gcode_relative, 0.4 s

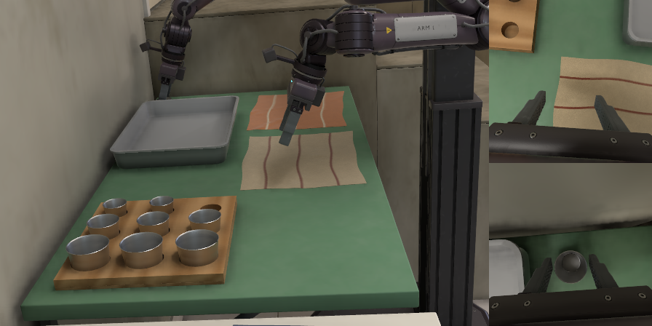R 653 -342 32, 32 0 -95, 0 -100 0, 56. L 279 263 113, 39 0 -92, 0 -100 0, 75. Base. Camera 247 1575 556, 9 -93 -36, -99 -6 -8

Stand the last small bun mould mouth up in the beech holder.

T1 G91 G1 X0.3 Y0.8 Z0.6 A0.1 B0.1 C0.0 S49.9
